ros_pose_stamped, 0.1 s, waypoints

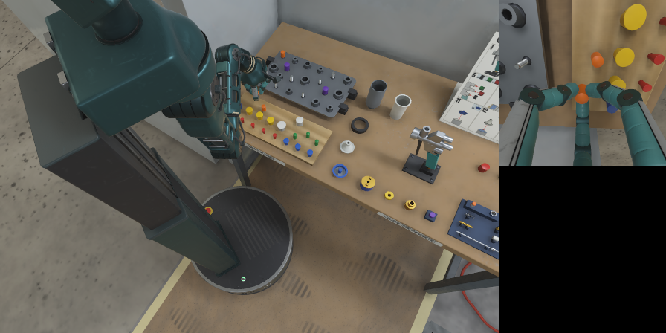R 327 260 56, 1 1 -100, -100 0 -1, 12, tips 0 -15 152, 11 7 152, -12 7 152. Base. Camera 44 -425 981, 11 43 -90, 86 -49 -13
pose: {position: {x: 0.3269, y: 0.2602, z: 0.0564}, orientation: {x: -0.708, y: 0.706, z: 0.000, w: 0.004}}
gripper: {position: 0.0117}
thumb: {thumb_x: 0.0000, thumb_y: -0.0149, thumb_z: 0.1518}
index: {index_x: 0.0113, index_y: 0.0065, index_z: 0.1519}
middle: {middle_x: -0.0125, middle_y: 0.0072, middle_z: 0.1517}
base: {forward: 0.0000, left: 0.0000, turn_left: 0.000}

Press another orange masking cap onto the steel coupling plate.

pose: {position: {x: 0.3474, y: 0.2613, z: 0.0719}, orientation: {x: -0.715, y: 0.699, z: 0.000, w: 0.002}}
gripper: {position: 0.0000}
thumb: {thumb_x: 0.0000, thumb_y: -0.0075, thumb_z: 0.1484}
index: {index_x: 0.0012, index_y: 0.0010, index_z: 0.1462}
middle: {middle_x: -0.0026, middle_y: 0.0018, middle_z: 0.1462}
base: {forward: -0.0002, left: 0.0000, turn_left: -0.001}
